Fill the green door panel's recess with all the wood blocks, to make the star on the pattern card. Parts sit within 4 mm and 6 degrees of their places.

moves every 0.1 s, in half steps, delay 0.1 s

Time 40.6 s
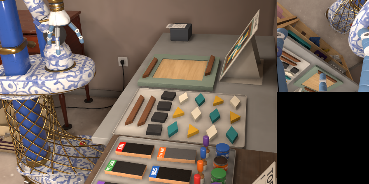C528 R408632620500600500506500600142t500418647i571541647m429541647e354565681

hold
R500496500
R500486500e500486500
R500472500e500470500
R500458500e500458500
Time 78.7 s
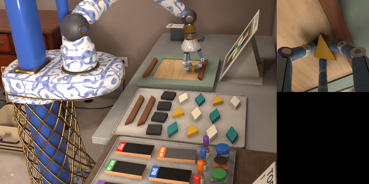C528 R548689667510600498525496403034t500475647i521512646m478513647e478579664

R496492500489502462500
R505496498492500476500
R515498495
R517500494
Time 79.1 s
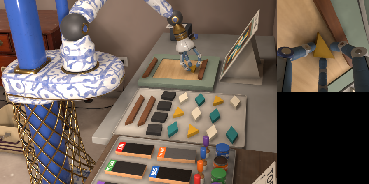C528 R549687667531595492521485403036t500475647i522513646m478513647e467576671

R517500494
R517500496
R517500496
R512500496
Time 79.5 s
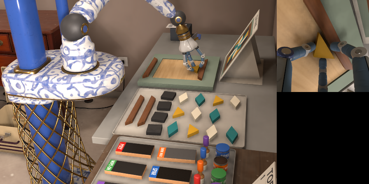C528 R553687666531595492521484404036t500475647i522513646m478513647e469577670

R505498498
hold
hold
R500500500
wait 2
R496496500
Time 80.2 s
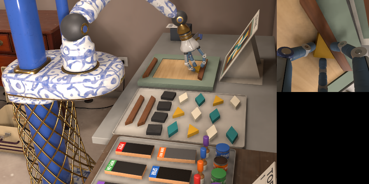C528 R554687666531595492521484404036t500475647i522513646m478513647e470578670

R493490502
R496484500
R497480497500498500500t500497500i502502501m498502500
R494474487497494501500t500491500i507504501m493504500e491482497
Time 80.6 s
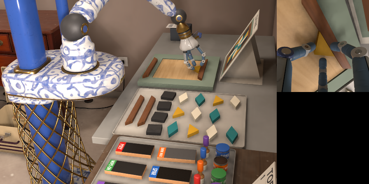C528 R553685666531595492521484404036t500474647i522513646m478513647e469576670

R491470473497488503500t500490500i508505500m492505500e494472487
R483474449493478506500
R477480425492468510500
R469488401489458511500
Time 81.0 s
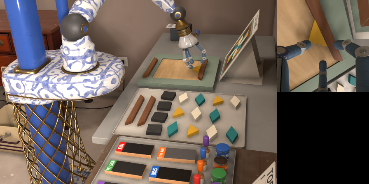C528 R550680658530595492534482408054t500464647i530517646m470517647e468570666

R465496387489450513500
R463500382489448513500
R463500382489446513500
R461500381489446513500
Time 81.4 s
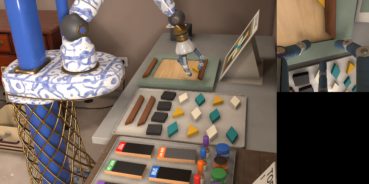C528 R543679634524597494565479427056t500464647i531518646m469518647e475557648

R461500383489446513500
R462500383491446514500
R461500381493446514500
R462500379493446512500
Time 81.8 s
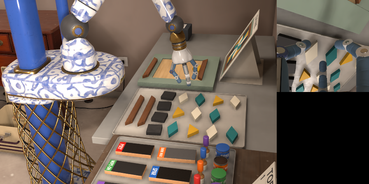C528 R535679609518598495590482460056t500464647i531518646m469518647e480550626

R461500381494446511500
R461498381494446511500
R461500381496446511500e494500414
R462502379496446511500e494506414
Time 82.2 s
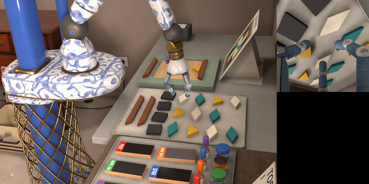C528 R527679584512599497599488499056t500464647i531518646m469518647e480547604

R462508379498446512500
R462520379498444512500
R462530383498446510500
R469528401499454508500
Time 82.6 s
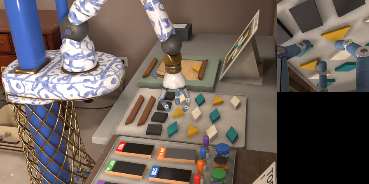C528 R519682558505600499592496539056t500464647i531518646m469518647e479550585

R473522417500462506500
R481516444499474504500
R489510466499484502500
R496504483499492502500
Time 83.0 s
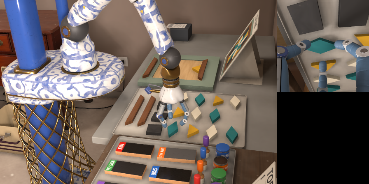C528 R514687543501600500580499560056t500464647i531518646m469518647e478555571

hold
hold
hold
R499510502
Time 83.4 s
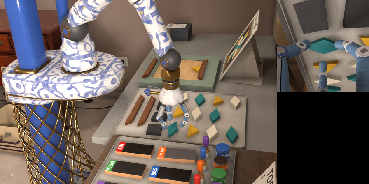C528 R514687542500600500578500562056t500464647i531518646m469518647e478556569

R500520504
R500524504
R499524502
R500516500
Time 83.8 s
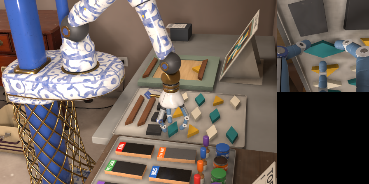C528 R514691542500600500578500562056t500464647i531518646m469518647e479558569

R500508500t500503500i498499500m503498500
Rt500505500i496498500m504497500
R500502500t500505500m504497500
R500500500t500505500i496498500m504497500
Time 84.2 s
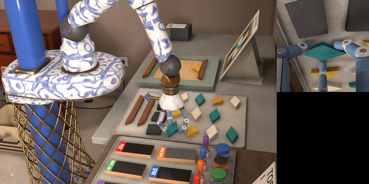C528 R514693542500600499578500562049t500468647i528517646m472516647e480560568

Rt500505500i496498500m505498500
Ri496498500m504498500
Rt500502499i498499499m503498499
Rt500503499i496498499m505496498
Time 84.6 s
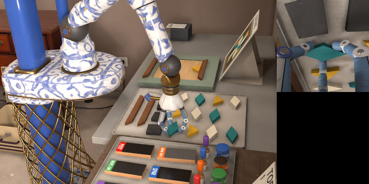C528 R514693542500600499578500562043t500471647i526515647m474515647e480560568

R500498500
R500482500t500503499m505497498
R499466502
R501462513500504500500
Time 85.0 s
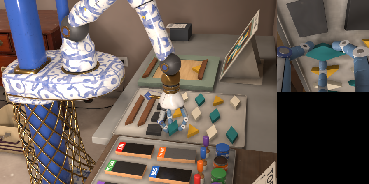C528 R514690542500600499578500562043t500471647i526515647m474515647e480559568

R507464528500506500500
R515466552500512500500
R520468573500516500500
R524472596500522500500
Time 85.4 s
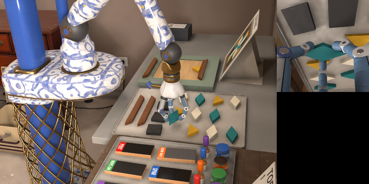C528 R516683550501600499582500557043t500471647i526515647m474515647e478553575

R529478611503526499500
R531488618502526501500e516486583
R531496618502526501500e518494584
R530500620500528500500
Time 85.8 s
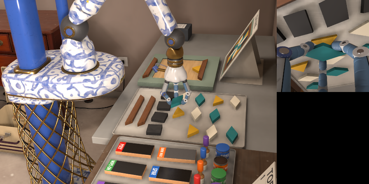C528 R522679574501600499591500541043t500471647i526515647m474515647e479548590

R530500620500528500500
R529500617503526499500
R529500616503526499500
R531498618500526500500
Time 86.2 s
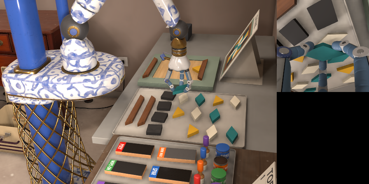C528 R528679599501600500598499522043t500471647i526515647m474515647e482549608

R531498618500526500500i496500498m504497498
R530500620503528499500
R531500618503528499500
R531498616501526498500
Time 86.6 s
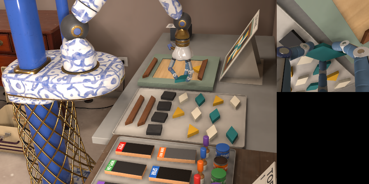C528 R534679624501600500600499502043t500471647i525515646m474515646e483552624

R531500618501526498500
R530500620503526499500e496534573
R529500616502528501500
R531506618500528500500
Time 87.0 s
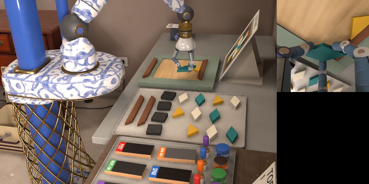C528 R540679650501600500598499482043t500472646i525515646m474515646e482558640

R529512616501526498500
R526518602503522499500
R520518582503518499500
R514514554501512498500
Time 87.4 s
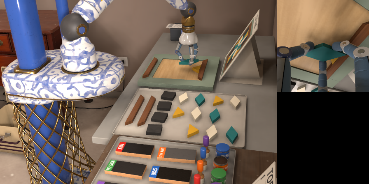C528 R545682673500600500594500465043t500472646i525515646m474515646e482570653

R509510533501508498500
R505504515
hold
hold
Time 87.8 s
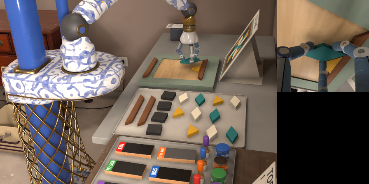C528 R547684679501600500592499460043t500472646i525515646m474515646e483575657

hold
Ri498499500
hold
R501498498
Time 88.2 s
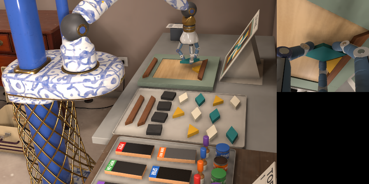C528 R547684679501600500592499460043t500472646i525515646m474515646e483575657

hold
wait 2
R500510500
R500520500
R500524500
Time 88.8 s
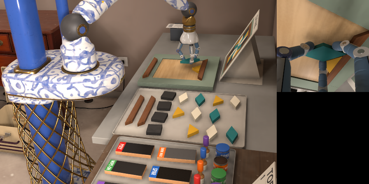C528 R547684679501600500592499460043t500472646i526515646m474515646e483576657

R500522500
R500516500
R498510499t500502499m504498499
Rt500501500i499500500m501499500
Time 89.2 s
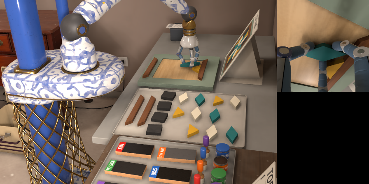C528 R547689679501600500592499460043t500472646i526515646m474515646e484578657

Rt500499500i501500500m499500500
Rt500498500i501501500m499500500
Rt500498500i502501500m498501500
Rt500498500
R500498500498500499500t500498500
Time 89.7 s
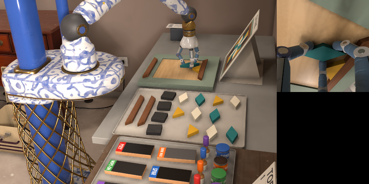C528 R547689679501600500592499460046t500470647i527516646m472515647e484579657

R502496501485500499500
R501492503471500498500t500499500
R500492506467502496500
R499492502469502497500
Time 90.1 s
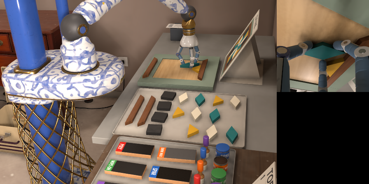C528 R547689679502599490592494461049t500468647i528516646m471516647e482582661

R502496490480500497500
R501498479
R502498473
R503500475
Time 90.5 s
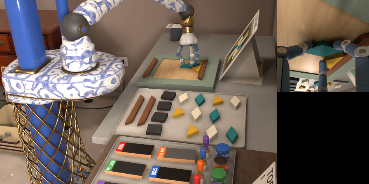C528 R547688677504597476591487462049t500468647i528516646m471516647e479586666

R502500484
hold
R501498496
hold
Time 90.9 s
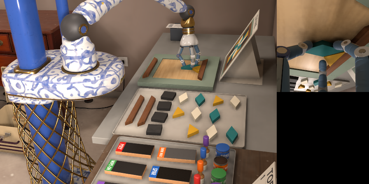C528 R548688673504597476591487462049t500468647i528516646m471516647e480584665

hold
hold
R499496504
R497490507
R498484506
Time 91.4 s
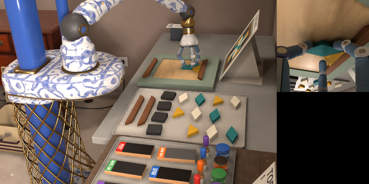C528 R548687673504597476591487462049t500468647i528516646m471516647e480584665

R500480500t500497500i503501500m498502500
R499474485502504501500
R497470469502506501500
R494474442505512498500i501501500
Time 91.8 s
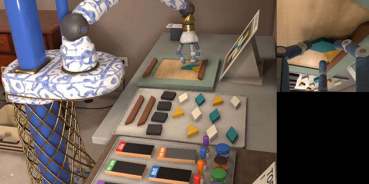C528 R547683673504597476591487461053t500465647i530517646m470517647e479581664

R492480418506518496500e495452474
R489488393508524496500e500452466
R489496376508528496500
R489500370508530496500
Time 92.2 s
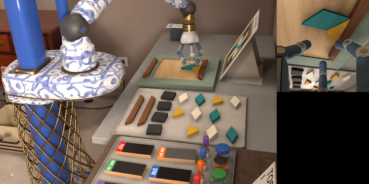C528 R546679657503598480585487449055t500465647i531518646m469518647e478571658

R488500367508530496500
R486498371508528496500
R486498371510528497500
R489500370510530497500
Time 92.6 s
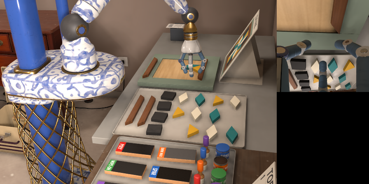C528 R544679629502599486572488431055t500465647i531518646m469518647e482563645

R490500368507530498500
R489502370507530498500
R486506371509530499500
R487518369509528499500
